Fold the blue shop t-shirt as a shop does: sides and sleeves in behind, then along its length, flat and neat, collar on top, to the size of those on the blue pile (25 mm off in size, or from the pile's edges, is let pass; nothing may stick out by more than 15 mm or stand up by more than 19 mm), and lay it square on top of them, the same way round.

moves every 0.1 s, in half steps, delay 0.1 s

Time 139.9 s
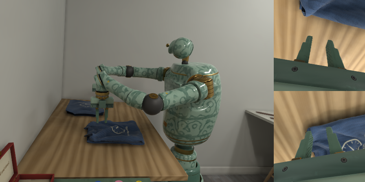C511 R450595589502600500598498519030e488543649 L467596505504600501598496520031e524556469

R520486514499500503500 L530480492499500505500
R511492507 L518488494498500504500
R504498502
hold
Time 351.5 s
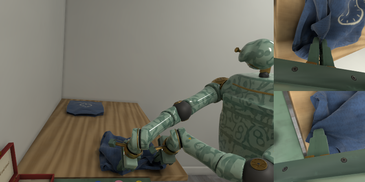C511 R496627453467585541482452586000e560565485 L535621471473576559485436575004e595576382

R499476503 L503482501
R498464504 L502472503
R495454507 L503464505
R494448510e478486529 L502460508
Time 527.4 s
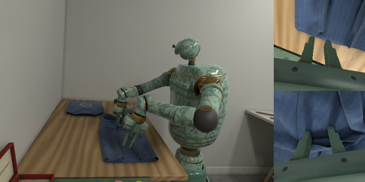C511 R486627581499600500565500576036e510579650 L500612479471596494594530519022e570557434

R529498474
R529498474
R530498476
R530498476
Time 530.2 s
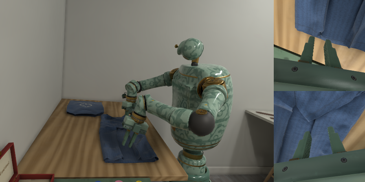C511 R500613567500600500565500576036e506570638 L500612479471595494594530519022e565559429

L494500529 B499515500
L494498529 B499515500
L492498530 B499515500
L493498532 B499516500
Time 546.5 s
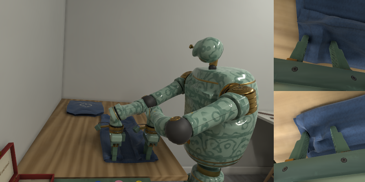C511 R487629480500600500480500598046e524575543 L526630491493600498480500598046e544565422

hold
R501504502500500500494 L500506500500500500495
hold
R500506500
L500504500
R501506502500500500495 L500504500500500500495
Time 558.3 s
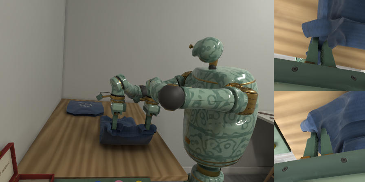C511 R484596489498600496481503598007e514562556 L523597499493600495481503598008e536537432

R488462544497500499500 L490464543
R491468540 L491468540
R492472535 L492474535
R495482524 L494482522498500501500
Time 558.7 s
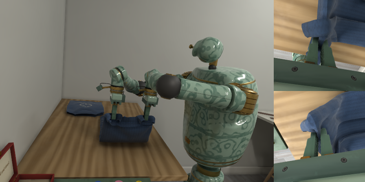C511 R481587500497600494480505598007e511558565 L520587510493600494480504598008e534530442

R499492510 L498492508
L501498502500500500500
hold
hold
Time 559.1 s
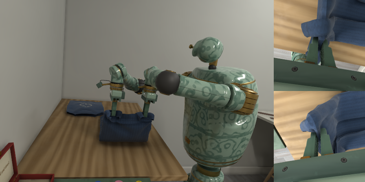C511 R480584503498600494480505598007e510556568 L519585513492600494480505598008e533528445

B500499500
B500494500
B500484500
B500472500
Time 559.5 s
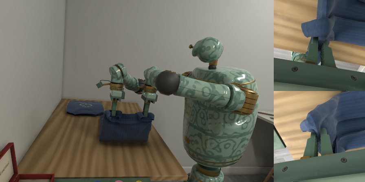C511 R480584503498600494480505598007e510556568 L519585514493600494480505598008e533528446

B500462500
B500454500
B500448500
B500445500
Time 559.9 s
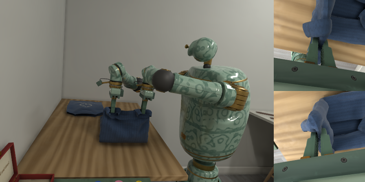C511 R477585519498600494481505598007e507556583 L516585529493600494481505598008e530528461

B500443499
B500444499
B500448500
B500454500
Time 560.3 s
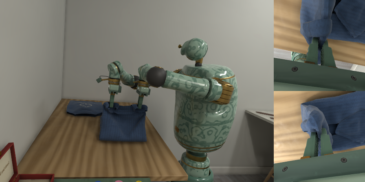C511 R472585543498600494481505598007e502556607 L511585553493600494481505598008e525528485

B500461500
B500471500
B500481500
hold
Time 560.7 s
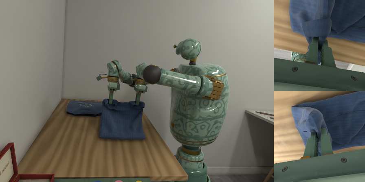C511 R469585560498600494481506598007e499556624 L508585570493600493481505598008e522528502

hold
hold
hold
hold
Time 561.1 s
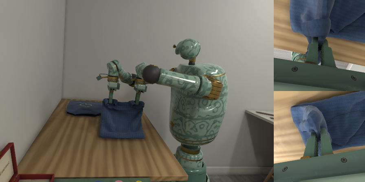C511 R469585561498600494481505598007e499556626 L508585571493600494481505598008e522528503

hold
hold
hold
hold
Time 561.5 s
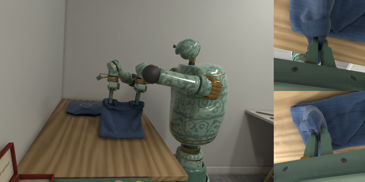C511 R468585561498600494481505598007e499556626 L508585571493600494481505598008e522528503

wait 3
R502498496 L501498497 B500499500
R503498494 L501498495 B500498500
R502500492 L502500492 B500496500
R502500492 L503500489 B500494500
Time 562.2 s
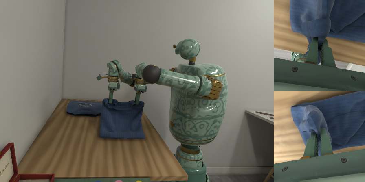C511 R469584561498600494481505598007e499556626 L507585571493600494481505598008e522528503

R503498489 L504500486 B500493500
R504498484 L505498485 B500492500
R506500478 L505498481 B500491500
R506500478 L506498478 B500489500
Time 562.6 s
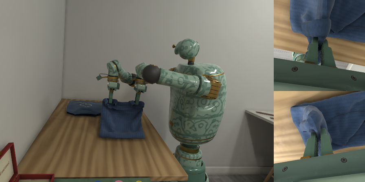C511 R468584561498600494481505598007e498555626 L508585571492600494481505598008e522528503

R506498478 L505500476 B500488500
R507498475 L507500475 B500487500
R506498474 L507498473 B500486500
R506498471 L506498471 B500485500
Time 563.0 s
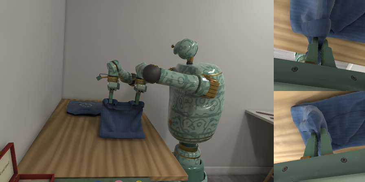C511 R469585561498600494481505598007e498555626 L507585571492600494481505598008e522528503

R508498470 L506500471 B500485500
R507500468 L508500470e508510470 B500484500
R506498466 L507498468e510508469 B500483500
R507498468 L507498468 B500483500
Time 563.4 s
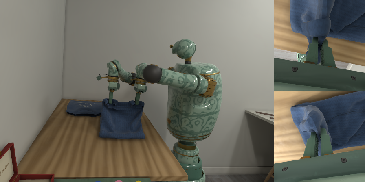C511 R469585561498600494481505598007e498554626 L508585571492600494481505598008e522528503

R507498468 L507498468 B500484500
R509500467 L508500465 B500484500
R508498465 L508500465 B500483500
R507498468 L507498468 B500483500
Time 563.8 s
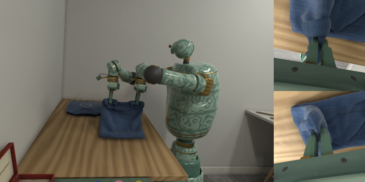C511 R469585561498600494481505598007e499552626 L508585571492600494481504598008e524529503

R506498471 L506498471 B500484499
R506498471 L506498471 B500485499
R508498470 L506500471 B500485500
R507498473 L506500471 B500486500
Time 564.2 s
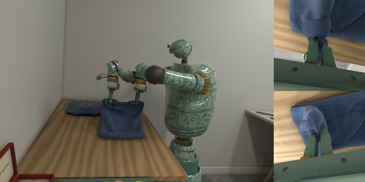C511 R468585561498600494481505598007e500551627 L507585571492600494481505598008e526529504

R507498475 L507500475 B500487500
R505500476 L506498478e511510480 B500488500
R504500479 L506498478e511510482 B500489500
R503498482 L505500481e512502484 B500491500
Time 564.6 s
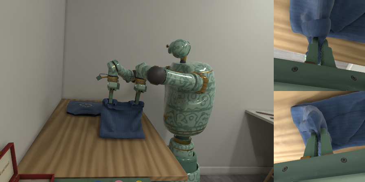C511 R469585561498600494481505598007e502549626 L507585571492600494481505598008e528530504

R504496484 L504498484e511498487 B500492500
R504498486 L504498486 B500493500
R503500489 L504500491 B500494500
R502500492 L501500495 B500496500
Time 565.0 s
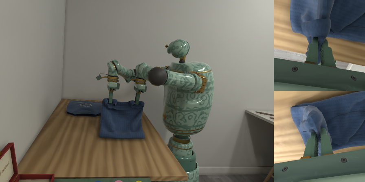C511 R468584561498600494481505598007e503547626 L508585571493600494481505598008e529530505

L502498496 B500498500
L502498496
R502498499
hold
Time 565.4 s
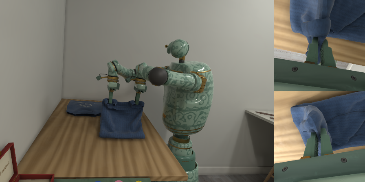C511 R468585561498600494481505598007e504546626 L508585571493600494481505598008e530530505

hold
hold
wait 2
R496506514496500500500 L498506513497500499500
R494514529493500500500 L495514528492500498500
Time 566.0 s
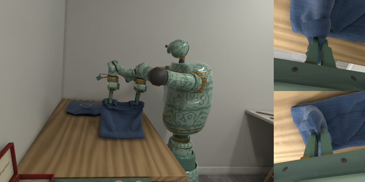C511 R468585561498600494481505598007e504546626 L507585571493600494481505598008e530530505

R490522543489500497500 L491520540489500497500
R489526545488500495500 L489524545487500498500
R490530547486500496500 L489528548487500498500
R490534550486500499500 L487532549486500499500
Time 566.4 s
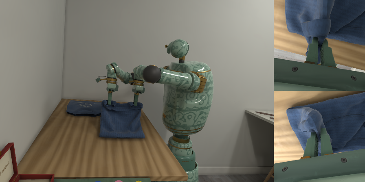C511 R466590570500599486481514597007e499555638 L505590580495599485481514597008e523529515

R488538551485500497500 L488538551485500497500e467516579
R488544551485500497500 L488542551485500497500e471524582
R489548548485500497500 L489548545485500497500
R490552543484500496500 L490550543485500497500
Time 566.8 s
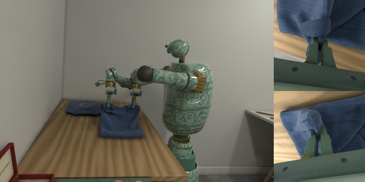C511 R463599580501597474481525595007e497567653 L502599590497596474481526595008e515532533

R490552538485500495500 L491552540486500499500
R492552535486500496500 L492552535486500499500
R493550527487500498500 L493550527487500498500
R494548522487500498500 L494546522489502497500
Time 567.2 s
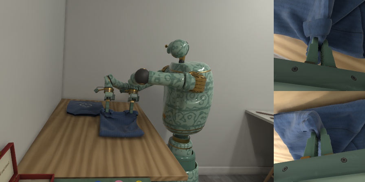C511 R461610588504593464482536591007e500578664 L500611598499593462481537591007e512538549

R497542518488500500500 L497540518490502499500e504536542
R497534515491500501500 L497534515493500500500
R498518508 L499518510496500500500
L501506502
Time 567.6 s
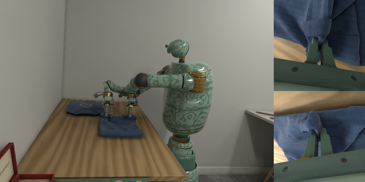C511 R460618592504590457482543588007e504585669 L499619602501590456482543588007e513545559

hold
R502498499
hold
hold
R500506504496500498500 L499504505497500499500
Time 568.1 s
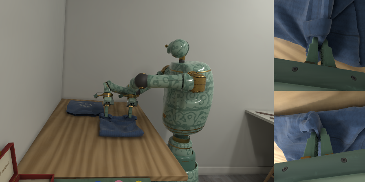C511 R460619592504590457482543588007e504585669 L499619602500590456483544588007e513546560

R500510512492500498500 L500510512495500499500
R499514514492500498500 L499512514495500499500
R499512514495500499500 L499510514495500499500
R500508507496500500500 L500506507
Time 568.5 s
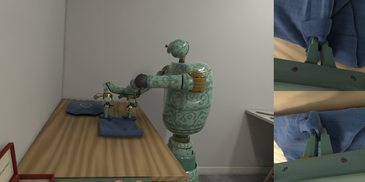C511 R459621594506588453483547587007e506587671 L498621604501588453483546587008e514547564

R501502502498500501500
hold
hold
hold
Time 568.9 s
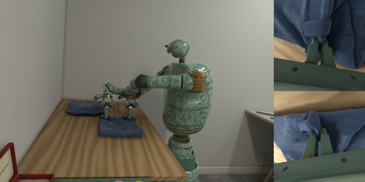C511 R459622595506587452483548586007e506588672 L498622605502588452483548586008e514548566

R500498500500500500509 L501498502498500501508
R500496500502500499519 L501498502498500501518
R500494504 L500496504
R501492509501500502504 L499492510501500502505
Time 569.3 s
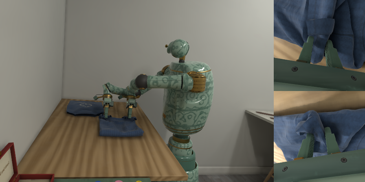C511 R459622595506588452483548586026e506588672 L498622605501587451483548586026e514548567

R498486517 L498486517
R495482524502500499510 L497482523503500501510
R495472524510500501500 L497474523510500501500
R496464521522500506500 L496466521521500504500
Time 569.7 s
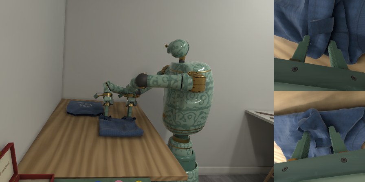C511 R459619598506588453483547586040e505587675 L498619608501588452483547586041e514546569

R499458514529500506500 L498458513529498506500
R500456507533500504500 L499454505532498507500
R501458497533500504500 L501458497533500504500e493494421
R501462490531500505500 L501464490530500503500e498504420
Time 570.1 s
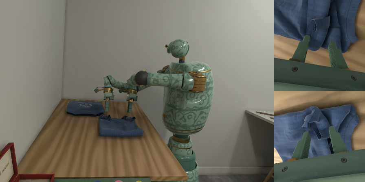C511 R458611601502596471481529594040e500578673 L497611611497595470480529594041e513542559

R502476492519500505500 L502478492518500503500
hold
hold
hold
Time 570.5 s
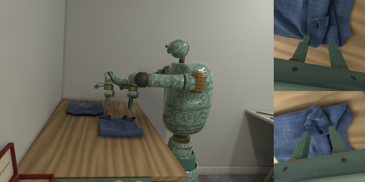C511 R458606600499599485481515597040e496571668 L497606610495599484480515597041e513542549

hold
hold
R502498499 L502498499
hold
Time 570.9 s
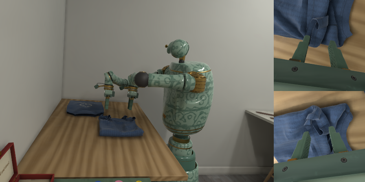C511 R458606600499599485481515597040e496571668 L497606610495598483480515597041e513542549

hold
R502498499 L502500499
hold
hold
R502504487502500499468 L506504487503500501468
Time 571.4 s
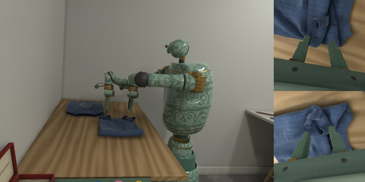C511 R458606600499599484481515597040e496571668 L497606610495598483480515597041e513542549

R504508475 L511508475
R507512464503500501500 L515512466
R507516461 L515516461502500499500
R507520457503500501500 L515520459503500501500
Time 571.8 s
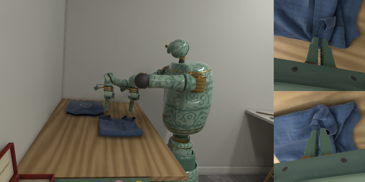C511 R459608594499599486481514597006e496571663 L500608604495599485480514597007e513543544

R509526451 L515524454503500501500
R510528450503498501500 L514530453503500501500
R510532453 L513534455
R507536464501500502500 L508536465502500499500e516536460
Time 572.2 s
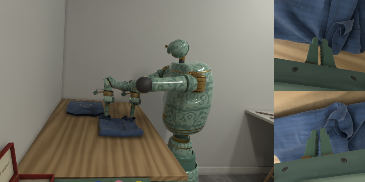C511 R461614584499599488480512597006e498571653 L503614595494599487480511597007e515547533

R506538478501500502500 L506538478502500499500
R503534494501500502500 L503536494503500501500
R500528504 L500530507
R498520517 L497518518
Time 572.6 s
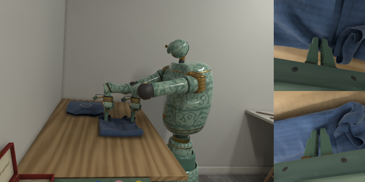C511 R461622580499599489480510597006e501573647 L503622591494599489480510598007e518554527

R496510525500500500500 L496508525
R494502534 L496504533500500500497
R493500536 L495502535
R493500539 L494500538500500500508
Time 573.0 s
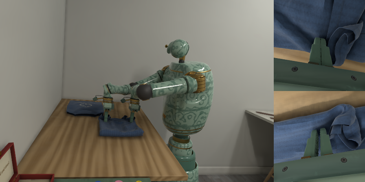C511 R460624586498599489480510597006e501576651 L502625597494599489480510598000e517556532

R494500538 L493498539
R494498538 L493498539
R493498539 L494498538
R494498541 L494498538
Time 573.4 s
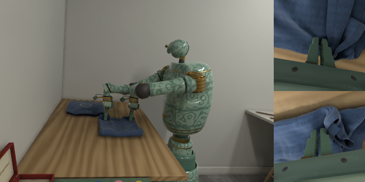C511 R458624594498599489480510597006e500577659 L500625605494599489480510598006e515557540

R495498540 L494498538
R494498538 L494496538e500508535
R494496538 L494496538
R493496539e502506527 L494496538
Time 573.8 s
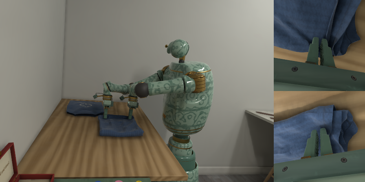C511 R457624603498599489480510597006e500578666 L499624613495599489480510598006e515557548

R493494539 L493494539
R494494538 L494494538
R493490536502500499514 L495490535501500502514
R495478528 L495478528
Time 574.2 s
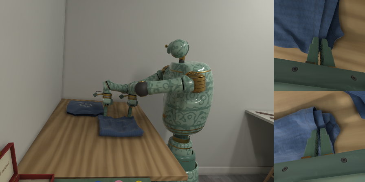C511 R455623611499599489480510597009e500579673 L497623621494599489480510598006e515557557

R497462515500500500529 L497462515500500500540
R501446497 L501446497500500500530
R504440486 L503440485
R504460486 L503460485
